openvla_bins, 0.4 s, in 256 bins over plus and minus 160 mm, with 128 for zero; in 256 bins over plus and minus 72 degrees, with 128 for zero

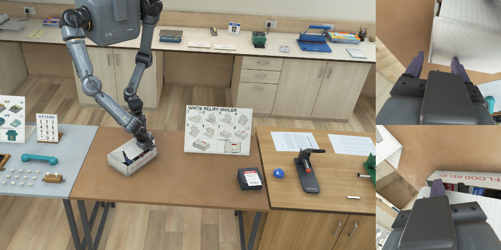R -224 138 2009, 21 50 84, -57 76 -31, 0. L -300 48 2105, 4 81 58, -62 48 -62, 70. Base. Camera 1442, 4 -80 -59

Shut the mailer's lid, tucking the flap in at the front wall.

112 128 143 128 128 128 0 128 128 128 128 128 128 190 128 128 128
